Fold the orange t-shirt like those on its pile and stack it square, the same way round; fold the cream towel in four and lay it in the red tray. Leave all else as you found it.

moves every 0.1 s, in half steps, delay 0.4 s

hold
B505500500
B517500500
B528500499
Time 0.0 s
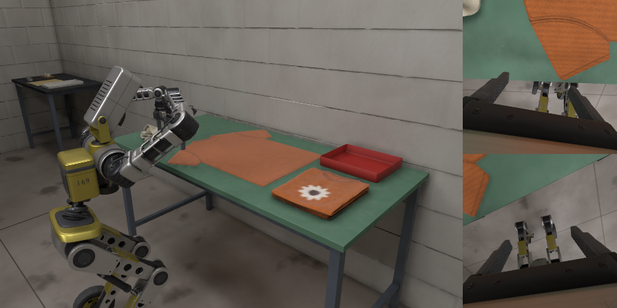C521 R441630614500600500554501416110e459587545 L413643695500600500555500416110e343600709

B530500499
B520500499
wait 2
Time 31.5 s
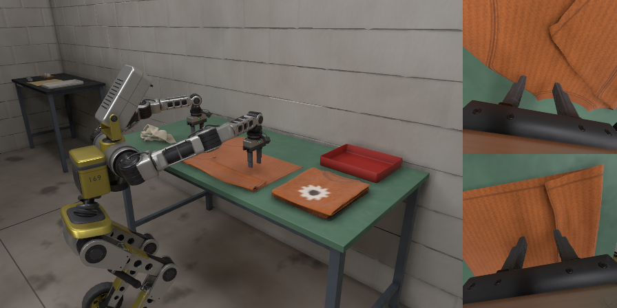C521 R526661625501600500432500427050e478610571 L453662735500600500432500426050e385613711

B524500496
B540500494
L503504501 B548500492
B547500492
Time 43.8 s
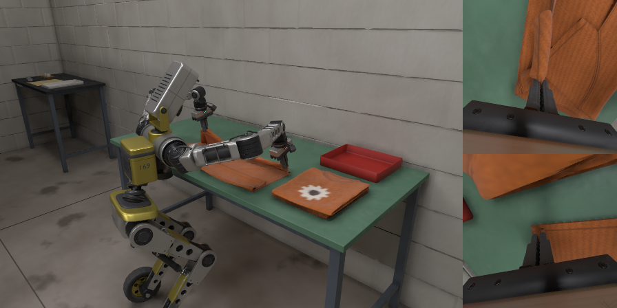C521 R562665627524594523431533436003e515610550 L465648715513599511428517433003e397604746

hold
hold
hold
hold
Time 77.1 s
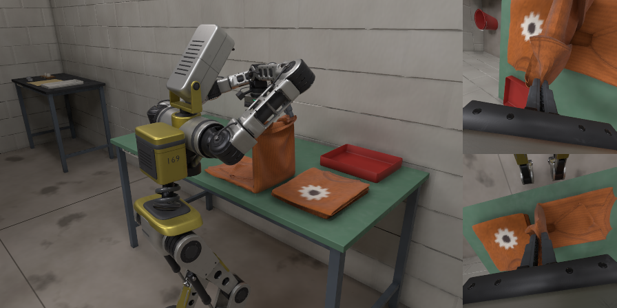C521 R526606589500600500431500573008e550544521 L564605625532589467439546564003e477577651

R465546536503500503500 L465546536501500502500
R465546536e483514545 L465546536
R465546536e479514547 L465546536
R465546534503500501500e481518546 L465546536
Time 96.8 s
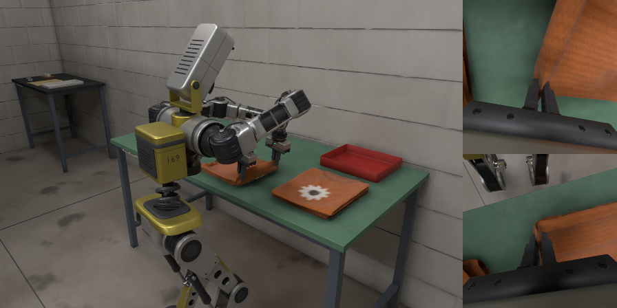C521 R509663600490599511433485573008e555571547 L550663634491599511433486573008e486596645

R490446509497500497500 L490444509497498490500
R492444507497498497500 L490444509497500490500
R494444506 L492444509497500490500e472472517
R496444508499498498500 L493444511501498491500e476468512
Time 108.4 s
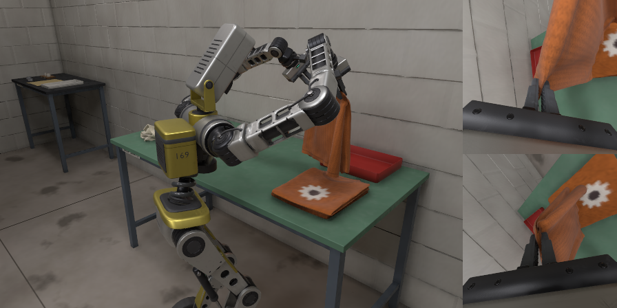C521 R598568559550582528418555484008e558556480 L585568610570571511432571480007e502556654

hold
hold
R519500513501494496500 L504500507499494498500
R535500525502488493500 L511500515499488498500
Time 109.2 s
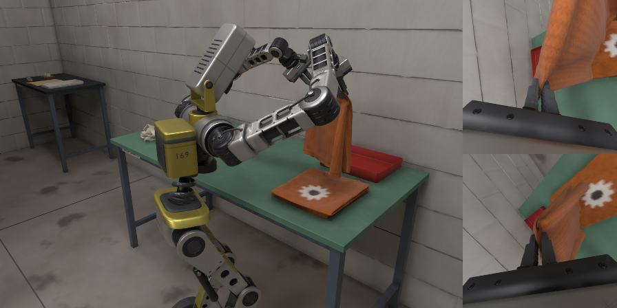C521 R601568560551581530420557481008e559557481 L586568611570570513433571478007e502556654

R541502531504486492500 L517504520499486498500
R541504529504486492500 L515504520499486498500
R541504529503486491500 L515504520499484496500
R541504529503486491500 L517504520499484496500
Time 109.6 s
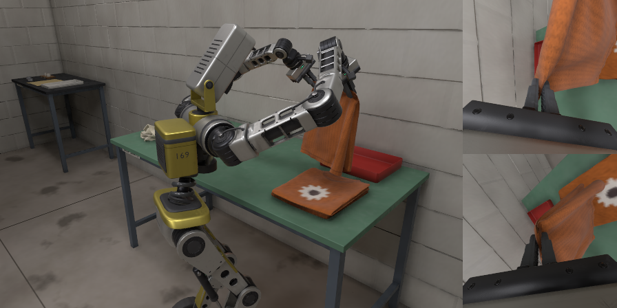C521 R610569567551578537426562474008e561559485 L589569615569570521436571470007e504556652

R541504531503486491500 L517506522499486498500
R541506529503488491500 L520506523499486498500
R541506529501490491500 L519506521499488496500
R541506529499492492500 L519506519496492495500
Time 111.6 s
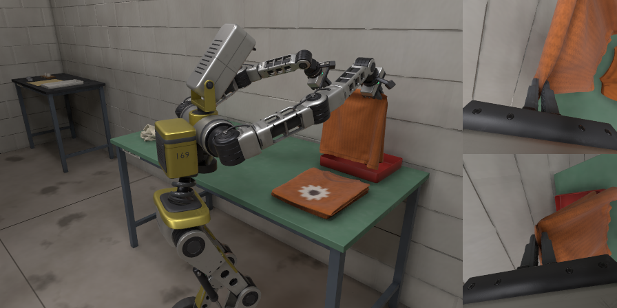C521 R650578600557562555456579457008e566570526 L611579637567565537457574448007e512564647

hold
hold
hold
hold
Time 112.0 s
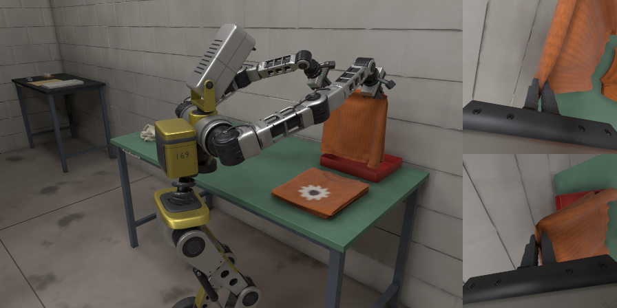C521 R650578599557561555456579457008e566570526 L611579637567564537458574447007e512564648

hold
hold
hold
hold
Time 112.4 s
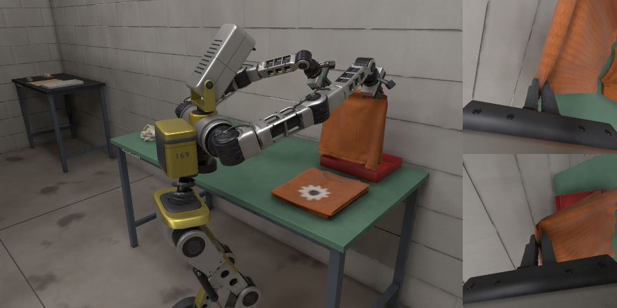C521 R650578599557561555456579457008e566570526 L611579637567564537458574447007e512564648

hold
hold
hold
hold
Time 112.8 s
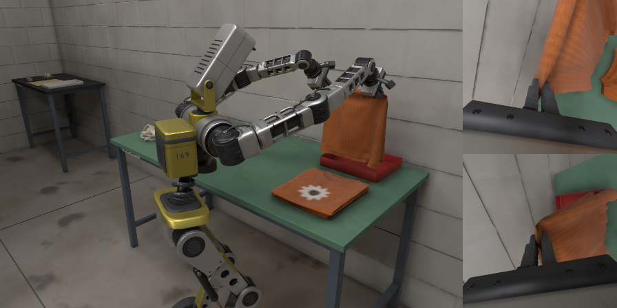C521 R650578599557561555456579458008e566570526 L611579637567564537458574447007e512564648

hold
hold
hold
hold
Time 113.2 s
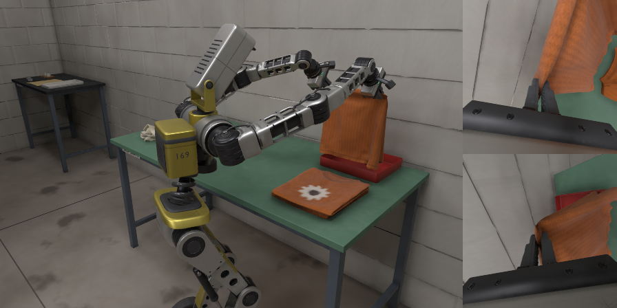C521 R650578599557561555456579458008e566570526 L611579637567564537458574447007e512564648

hold
hold
hold
hold
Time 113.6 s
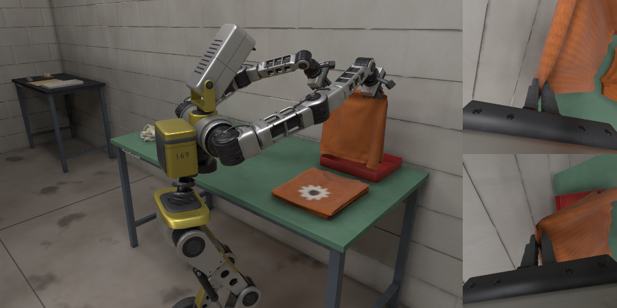C521 R650578599557561555456579458008e566570526 L611579637567564537458574447007e512564648

hold
hold
hold
hold
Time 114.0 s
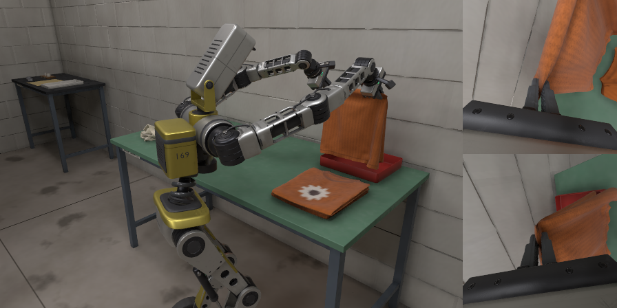C521 R650578599557561555456579458008e566570526 L611579637567564537458574447007e512564648

R496514495 L496514495
R493528490498500501500 L493528492
R493536485 L492534488501498502500
R489532487 L489532487
R489530485498500501500 L487528485501500502500
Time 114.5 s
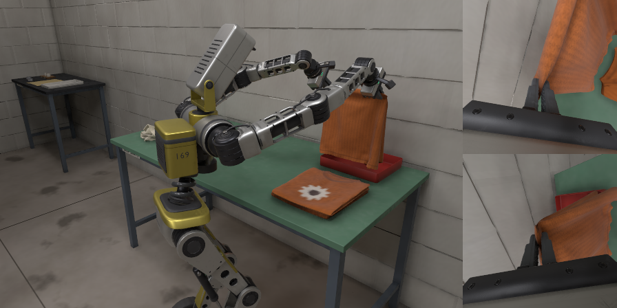C521 R650578599557561555456579458008e566570526 L611579637567564537458574447007e512564648

R487528485 L487528485499500503500
R484526484499500503500 L486528483499498503500e499500503
R483526480499500503500 L484526482499498504500
R482520476497500503500 L481518479501498504500
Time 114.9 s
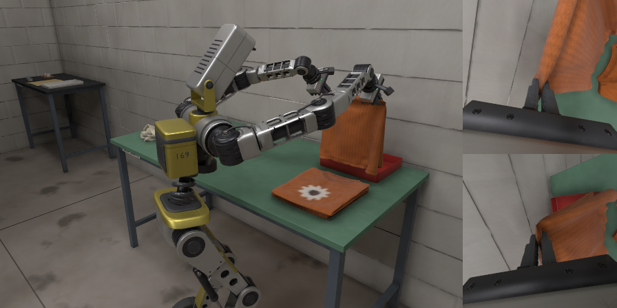C521 R648585597557562554455578457008e569573517 L610585635566565537458574448007e512566649

R478516478495500504500 L478516478500498506500
R476510476495500504500 L475512474501498508500
R475508474495500506500e496492468 L473508473501498508500
R477510474495500506500e497494470 L474508472500498506500
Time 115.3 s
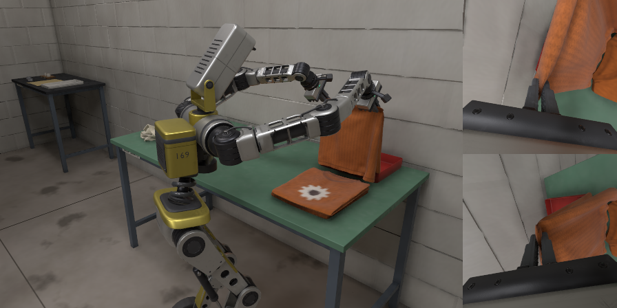C521 R645591593556563553454577456008e571575509 L607591631565566538456573447007e512567650

R476512476495500506500e497496470 L476512476498498507500
R476516476495500506500 L478514476499498509500
R478516476495500504500 L478516476501498508500
R479518475495500504500 L478518476501498508500
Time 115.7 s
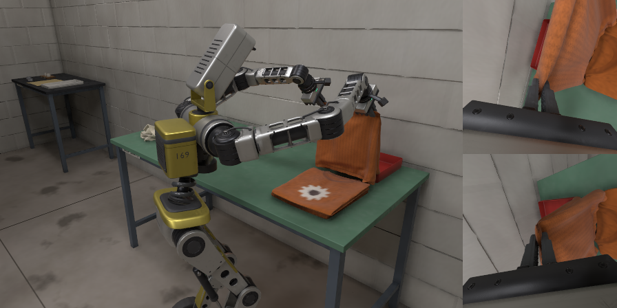C521 R640594588554567551452574454008e571575502 L601594626560569539453571447007e512566649

R478518478495498504500 L478520478499496509500
R479520479497500505500 L479520479498498507500
R479522479497500505500 L479522479498498507500
R479522479497500503500 L479522479499498509500
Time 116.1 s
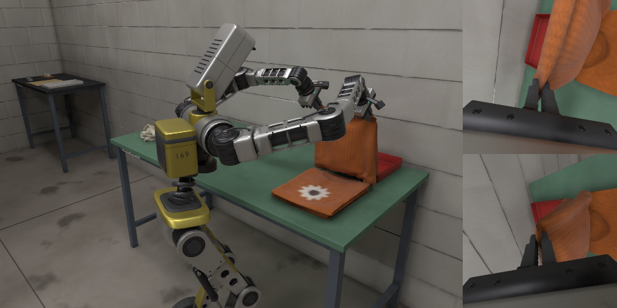C521 R635597583552570549449571451008e570574496 L596597621556573540450568447007e513566648

R479522479497500503500 L478522478499498509500
R481524479497500503500 L479522479498498507500
R481524479495500504500 L481524481498498507500
R481524479 L481524481
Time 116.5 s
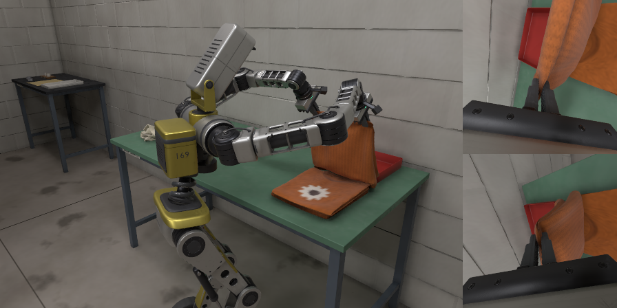C521 R630601578549573547447568450008e570576490 L592601616551576540447565445007e514567647

R479522481497498503500 L481524479499500504500e503500495
R479524481497500503500 L479524479497500505500
R479524481497500503500 L481522481497498505500
R481524479497500505500 L481524481497498505500
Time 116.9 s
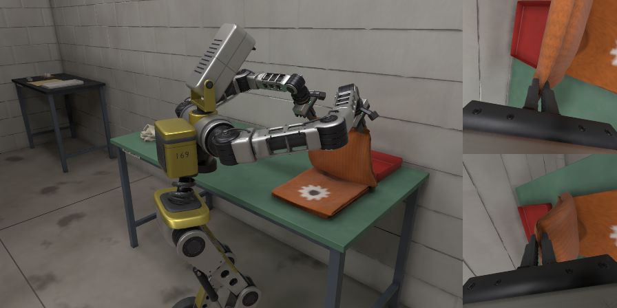C521 R626606574548575545445566448008e569577485 L587606612547579540444561444007e516568645

R483524480497500505500 L481526481498500507500
R481524481497500503500 L479526481
R482524483497500503500 L482522483499500504500
R490516488 L488514489
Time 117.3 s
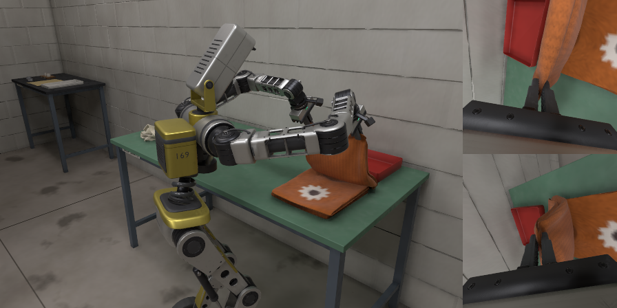C521 R621611570546577544444564446008e567579480 L583611608544581539442559443007e517569644

R497506497498500501500
L500502500498498501500
hold
hold
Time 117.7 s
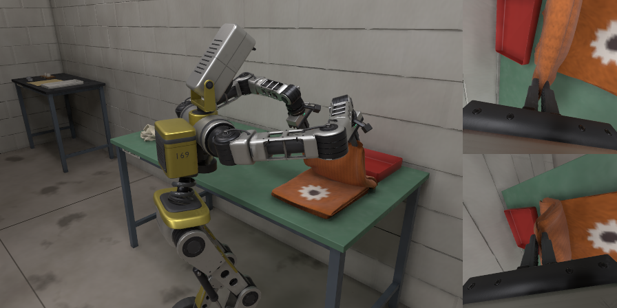C521 R617616566544579542443561445008e566581476 L579616604541582539440557443007e518571643

hold
hold
hold
hold
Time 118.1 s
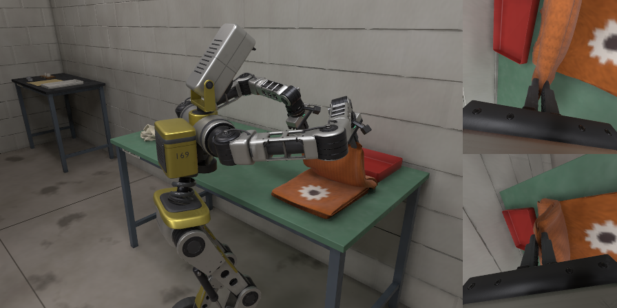C521 R617617565544580542442560445008e566581476 L578617603540583539440556442007e518571643

R491512490499500503500 L491510492499500503500
R484524482497500503500 L483522485497500503500
R480530477495500504500 L479528479497500503500
R479528479 L481528479497500503500
R479526481497500505500 L479530479497500503500
R481528481497500505500 L479528479497500503500
R481528479495500504500 L479528479497500503500
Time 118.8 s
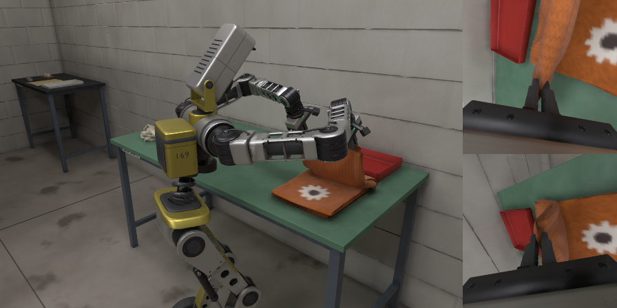C521 R615620563543581541442559444008e565582474 L577620601539584538440555442007e519572643

R481528479495500504500e490500480 L481528479497500505500
R479528479495500506500 L481528479495500506500
R479526479 L479528481e505506494
R481528479497500503500 L479528479497500503500
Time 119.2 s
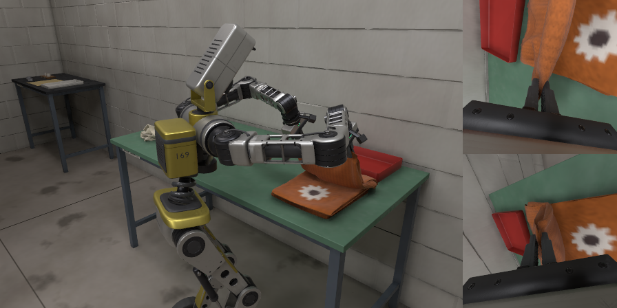C521 R611626559541583539440556443008e564584470 L572626597538585536439552441007e520575642

R481528479495500504500 L480526477497500503500
R481528479495500506500 L481528479495500504500
R481528479495500506500 L479528481497500503500
R479528479 L479528479497500503500
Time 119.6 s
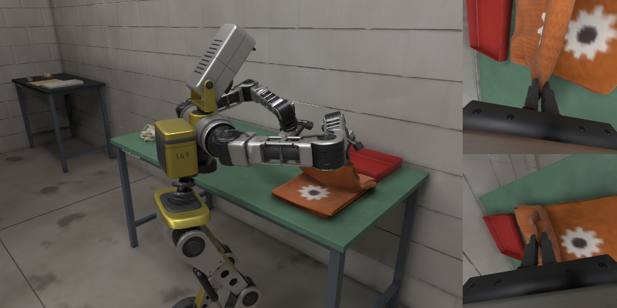C521 R606632555538585536439553441008e562585466 L568632593535587534437549440007e522577641

R479526479495500504500 L479526479497500503500
R479526479495500504500 L481526479497500503500
R481526479495500506500 L481526479497500503500
R481528479495500506500 L480528477497500503500
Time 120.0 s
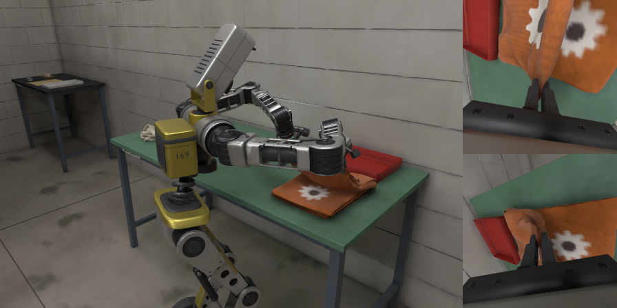C521 R602638550535587534437549440008e560587463 L564638588534588532436547439007e523580639

R481528479 L478528478497500503500
R481528479497500503500 L479528479
R481526479 L481526479499500503500
R481526479 L481526479
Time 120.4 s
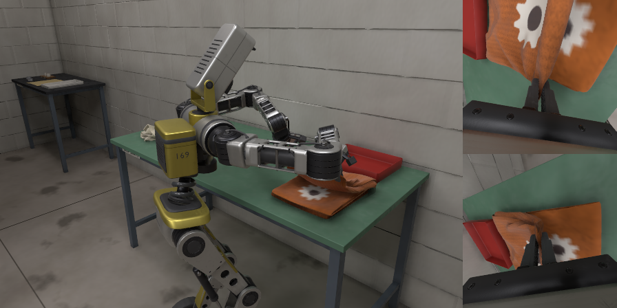C521 R598643546533589531436546439008e558589460 L559643584532590530435544438007e525584636

R479528479 L479528481
R481528481 L479528481
R482526483 L481524481
R488516489 L489514487
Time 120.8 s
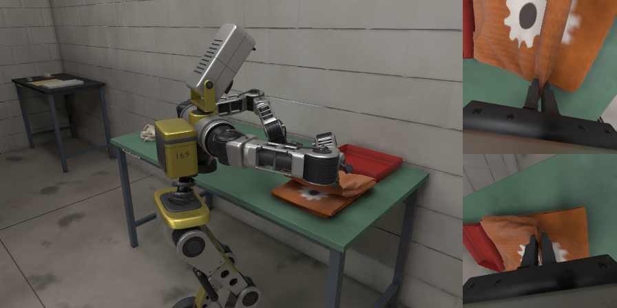C521 R594649541531590529435543438008e555591457 L555649579531591529435542437007e526587633

L497506497
hold
hold
hold
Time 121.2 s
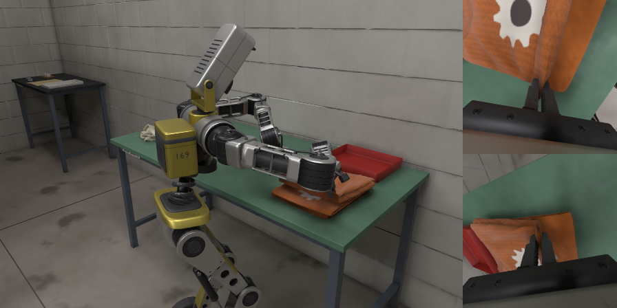C521 R589655537531590529435543438008e552593453 L551655575530591529435542437007e528591629

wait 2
R494504495 L495504497500500500500
R489508493502500499500 L492508496501500497500
R487510492501500497500 L491510497
R487510492501500497500 L491510497501500497500
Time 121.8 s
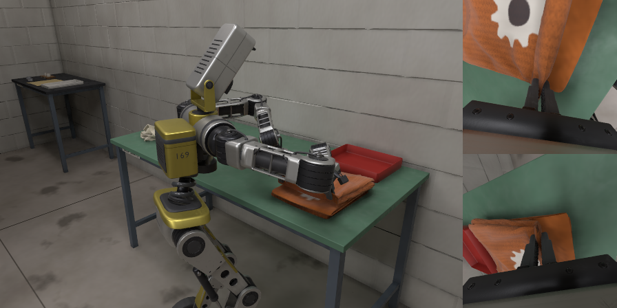C521 R589656537531590529435543438008e551593453 L551656575530591529434542437007e528591629

R487510492503500497500 L491510497501500497500
R487510492 L490510495502500499500
R487510492501500497500 L492510496504500499500
R487508493 L493508498
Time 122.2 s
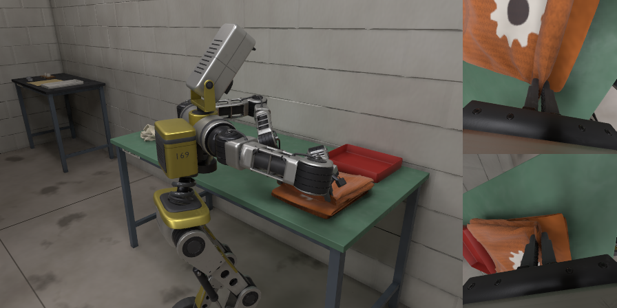C521 R587658535532590530435544438008e550594451 L549658574532590530435544438007e528592628

R492506496502500499500 L495504497
L497502499
hold
hold
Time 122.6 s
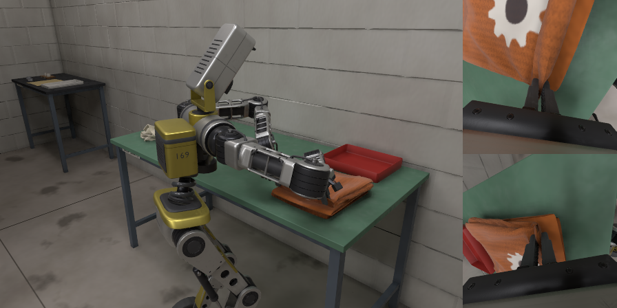C521 R584660534534589532436546439008e547595449 L547660573533589532436547439007e529593626

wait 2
R497500497498500501505 L497500497498500501503
R494500494497500503512 L494500494496500501513
R493500492497500503500 L491500492497500503500
R494498494497500503510 L492500494497500503510
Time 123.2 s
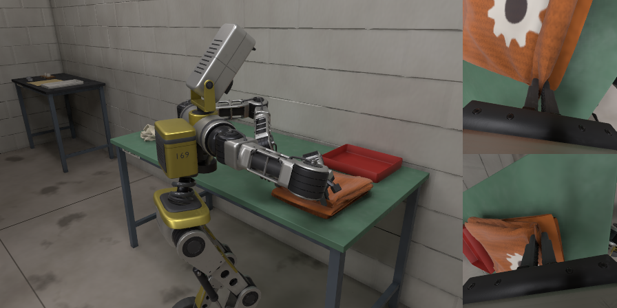C521 R584660533534588532436547439008e546595448 L547660573534588532436547439007e529594625

R492500494497500503500 L494500494497500503500
R492500494497500503510 L494500494497500503510
R494500494497498503500 L493500492497500505500
R496500493497498503500 L493500492497500505500e501496497
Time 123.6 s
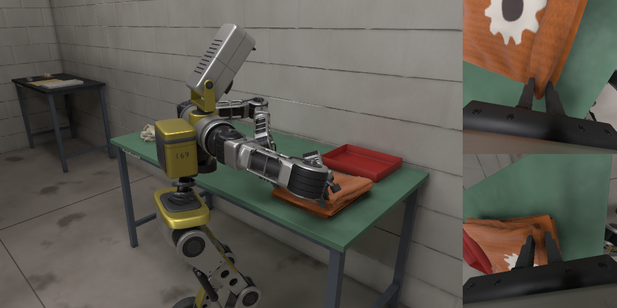C521 R582660532533589531435545438030e546595448 L546660572532589531435545438030e529594625

R496500495
L498500501
hold
hold
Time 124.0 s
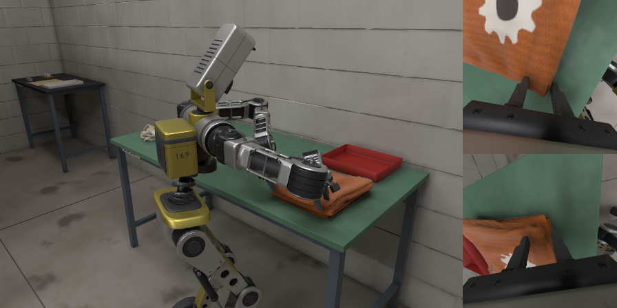C521 R581660531530591529435542437040e545595447 L544660570530591529434541437040e529595625

R499464498495502506500 L497464497495500504500
R497430499490502509500 L495430497490498509500
R496424499488500510500 L495422506488490508500
R497438499491498511500 L495434518485480507500
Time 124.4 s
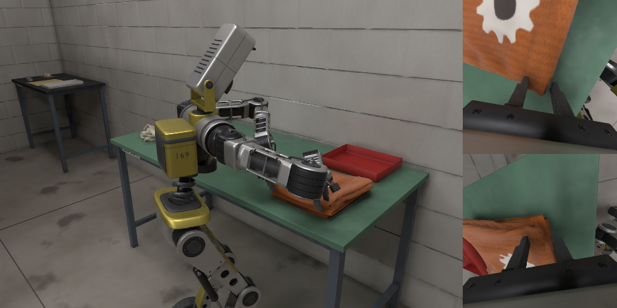C521 R580660530530591528434541437040e545595447 L544660570529591528434541437040e529594625

R497446499491500511500e514474512 L492444540487474504500e477462553
R496450499490500509500 L490450560487470504500e465450570
R496456501490500507500 L486452576486470502500e453462584
R496462501492500509500 L485454585486470502500
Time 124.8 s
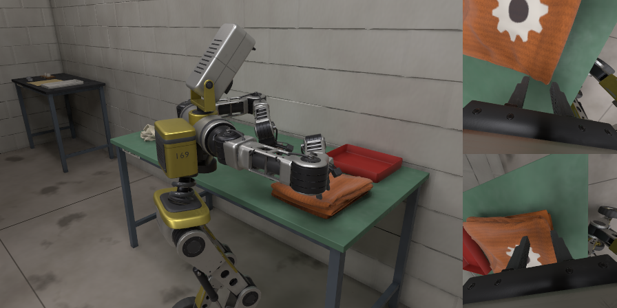C521 R580647530524594522432533435040e546592448 L543647571523595523435533431040e528590629

R496466501492500509500 L485458585487470504500
R494470500492500509504 L486458580487470504503
R496472499492500507500 L484460576489468504500
R494474500494500506503 L485462572493466504507
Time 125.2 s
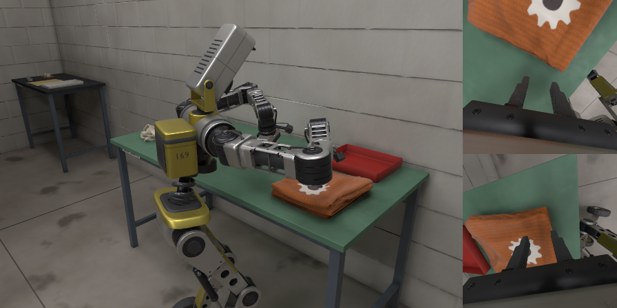C521 R579637530518597516430524433040e549587451 L540636584517597517451523416040e521582644

R492474501494502506500 L484462570495468504500
R489476499494502506503 L486462567495468504503
R487476500495502506500 L484464568493466504500
R487478498495502506503 L484464568493466504503e434484536
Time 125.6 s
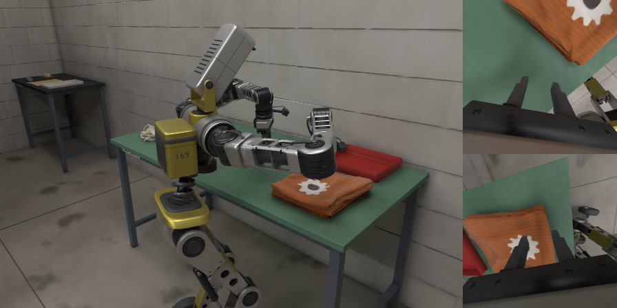C521 R578630530512599511429516432047e552584454 L537627602511599511472513405047e507580661

R485480499494500506500 L482466569493466504500e431482533
R482482497494500506504 L482466569493466504504
R480484498495502506500 L483470571495466504500
R479488498495502506503 L483470571495468504503e443496518
